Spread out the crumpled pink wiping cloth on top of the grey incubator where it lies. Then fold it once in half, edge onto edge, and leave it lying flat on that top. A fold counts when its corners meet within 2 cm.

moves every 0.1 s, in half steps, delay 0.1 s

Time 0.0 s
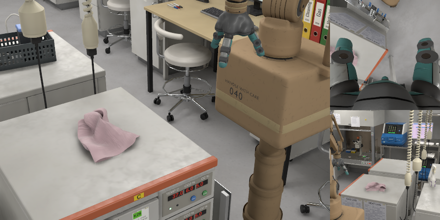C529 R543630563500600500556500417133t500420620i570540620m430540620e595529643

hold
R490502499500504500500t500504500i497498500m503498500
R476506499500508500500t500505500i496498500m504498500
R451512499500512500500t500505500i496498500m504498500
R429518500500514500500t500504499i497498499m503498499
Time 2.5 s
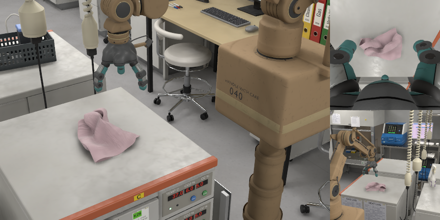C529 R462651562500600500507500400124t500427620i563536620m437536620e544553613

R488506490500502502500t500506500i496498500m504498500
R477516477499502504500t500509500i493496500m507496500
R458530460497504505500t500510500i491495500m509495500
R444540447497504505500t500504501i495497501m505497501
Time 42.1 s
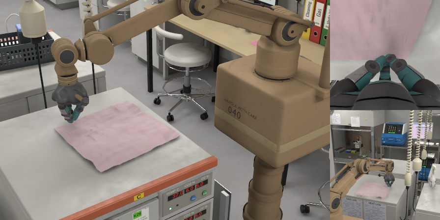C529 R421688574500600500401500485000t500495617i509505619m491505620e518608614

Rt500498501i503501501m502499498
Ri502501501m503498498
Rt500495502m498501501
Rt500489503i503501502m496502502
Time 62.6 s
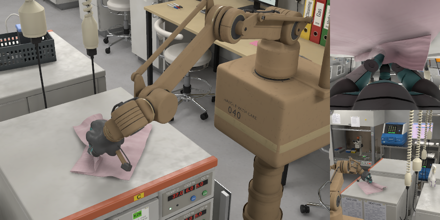C529 R445687529447571547416464460000t500489620i510506620m496503617e539615580

R504462501501474504500
R504462501501472506500
R507460503503472506500
R507460503503472508500
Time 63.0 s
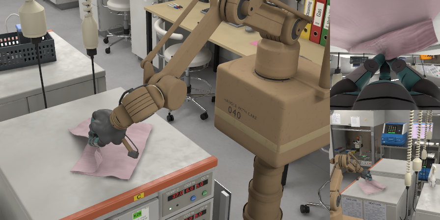C529 R446679529436568536427461444000t500489620i510506620m496503617e543601583

R507462503503472508500
R508464503503472510500
R508462503505476509500
R508462503505478509500
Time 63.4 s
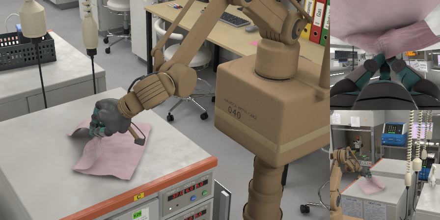C529 R447671530426563524442459430000t500489620i510506620m496503617e547590588

R508468501505480509500
R506474501505482509500
R504486501503488506500
R502494502
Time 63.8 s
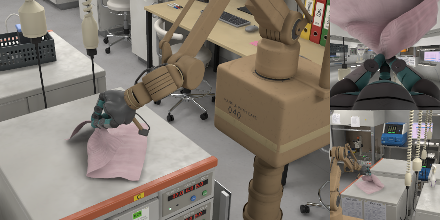C529 R448665530420557516455459421000t500489620i510506620m496503617e551583592

hold
hold
hold
hold
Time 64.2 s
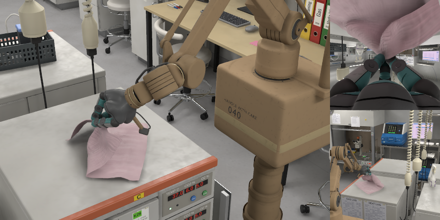C529 R448665530420557516455459421000t500489620i510506620m496503617e551583592

hold
hold
hold
hold
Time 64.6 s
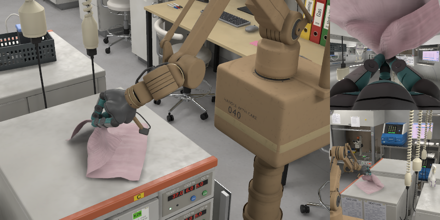C529 R448665530420557516455459421000t500489620i510506620m496503617e551583592

hold
hold
hold
hold
R510506499500498500500
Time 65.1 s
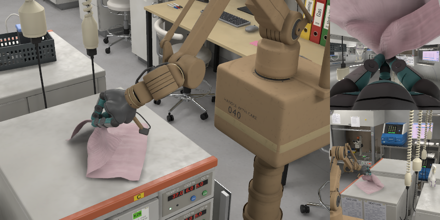C529 R448665530420557516455459421000t500489620i510506620m496503617e551583592

R520512495500496500500
R527514492500496500500
R527514492500496500500
R527514494500496500500
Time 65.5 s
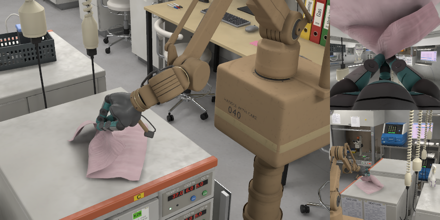C529 R453668528419557513457459419000t500489620i510506620m496503617e553582591

R525516494500494500500
R525516492500494500500
R525518492500494500500
R525518492500494500500
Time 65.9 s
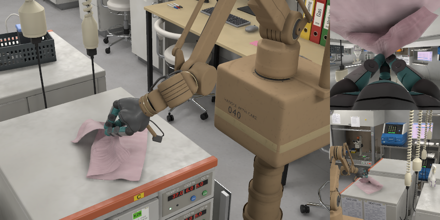C529 R458671527419557510461459418000t500489620i510506620m496503617e554582590

R523520493
R521518493500496500500
R519516493502496500500
R512508498
